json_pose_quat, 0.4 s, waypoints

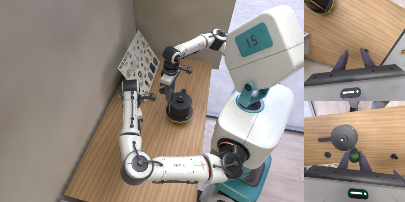R 429 -23 236, 0 0 -100, -11 99 0, 33. L 460 220 226, 0 0 -100, -77 64 0, 50. Base. Camera 54 625 1052, 40 -52 -75, -82 -57 -4
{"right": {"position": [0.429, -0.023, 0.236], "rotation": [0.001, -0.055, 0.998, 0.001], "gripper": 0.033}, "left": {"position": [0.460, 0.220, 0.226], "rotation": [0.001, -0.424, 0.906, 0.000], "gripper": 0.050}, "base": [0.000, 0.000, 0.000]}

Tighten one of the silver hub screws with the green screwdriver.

{"right": {"position": [0.429, -0.023, 0.230], "rotation": [0.000, 0.176, 0.984, 0.001], "gripper": 0.000}}
